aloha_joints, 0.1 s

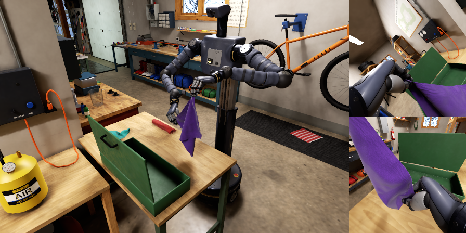R joints 44 28 -78 94 19 -34 87, 526 48 230, -2 61 -79, 99 12 7, 0, tips 18 41 124, 22 51 126, 7 47 125, -12 47 122, -28 49 109. L joints 49 68 -52 126 28 -41 47, 565 211 492, 56 -14 -82, -73 37 -57, 0, tips 15 -43 124, 22 -52 126, 3 -48 125, -13 -47 122, -28 -49 110. Torso joints 935. Base. Camera 1371 953 926, -59 -66 -46, -74 68 -2
[0.854, 1.181, -0.899, 2.206, 0.486, -0.719, 0.816, 0.00, 0.015, -0.043, 0.124, 0.022, -0.052, 0.126, 0.003, -0.048, 0.125, -0.013, -0.047, 0.122, -0.028, -0.049, 0.110, 0.770, 0.492, -1.356, 1.644, 0.327, -0.592, 1.520, 0.00, 0.018, 0.041, 0.124, 0.022, 0.051, 0.126, 0.007, 0.047, 0.125, -0.012, 0.047, 0.122, -0.028, 0.049, 0.109, 0.935, 0.000, 0.000, 0.000]

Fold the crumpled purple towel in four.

[0.798, 1.208, -0.885, 2.221, 0.426, -0.760, 0.882, 0.00, 0.019, -0.073, 0.109, 0.019, -0.030, 0.116, 0.005, -0.041, 0.121, -0.013, -0.048, 0.122, -0.028, -0.049, 0.110, 0.769, 0.514, -1.340, 1.737, 0.245, -0.735, 1.524, 0.00, 0.019, 0.072, 0.108, 0.019, 0.031, 0.117, 0.005, 0.038, 0.120, -0.012, 0.047, 0.122, -0.028, 0.050, 0.109, 0.935, 0.000, 0.000, 0.000]
